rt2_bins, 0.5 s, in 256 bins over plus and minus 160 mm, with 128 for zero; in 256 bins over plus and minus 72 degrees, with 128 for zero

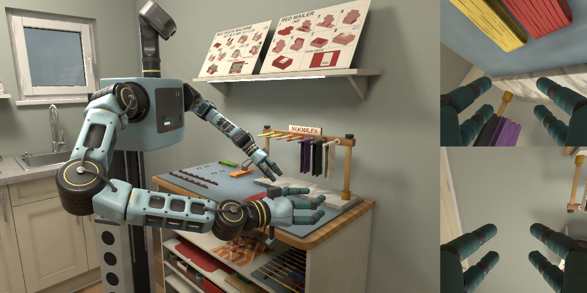R 587 -211 1092, 75 66 0, -66 75 0, 36, tips 18 -26 131, 19 26 131, -19 26 131, -19 -26 131. L 439 306 991, 72 -13 -68, -18 91 -37, 49, tips 19 33 131, 19 -32 131, -19 -32 131, -19 33 131. Base. Camera 584 -904 1368, -30 93 -20, 95 30 -2

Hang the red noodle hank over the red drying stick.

0 128 128 128 128 128 128 173 128 128 128 128 128 128 128 128 128 128 128 128 96 102 107 129 176 163 142 128 128 128 128 128 128 128 128 128 128 128 128 128 128 128
